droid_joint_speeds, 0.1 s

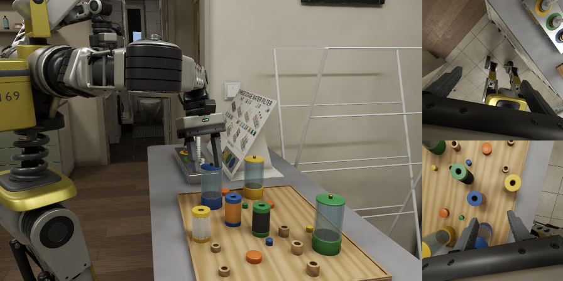R joints 66 99 -72 138 -102 96 141, 248 -411 153, -6 -28 -96, -98 20 0, 54. L joints 135 50 -100 118 127 -98 68, 320 180 361, 0 0 -100, 0 -100 0, 110. Torso joints 477. Base. Camera -294 -958 414, 69 68 -25, 70 -71 0

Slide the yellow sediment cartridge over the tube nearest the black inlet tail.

[-0.15, 0.79, -0.43, -0.10, 0.04, -0.65, 0.27, 0.51, 0.02, -0.02, 0.02, -0.05, 0.03, -0.04, -0.02, 0.00, -0.019, 0.000, 0.000, 0.00]
